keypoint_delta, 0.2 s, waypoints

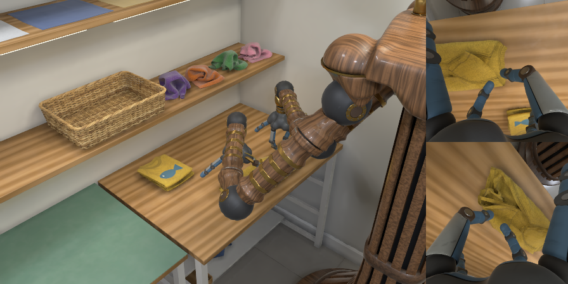R 285 1083 1603, 0 100 0, -73 0 -69, 28, tips 0 -24 179, 146 0 158, 0 24 179, -146 0 157. L 71 1100 1372, 1 100 0, -9 0 -100, 26, tips 0 23 179, 146 0 158, 0 -23 179, -146 0 157. Base. Camera 1196, -2 55 83, 100 3 0

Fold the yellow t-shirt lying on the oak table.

R501500501503501502496500496t500500500i500500500m500500500r501500501 L501498500499499500497499500t500500500i501500500m500500501r500500500 B500500500
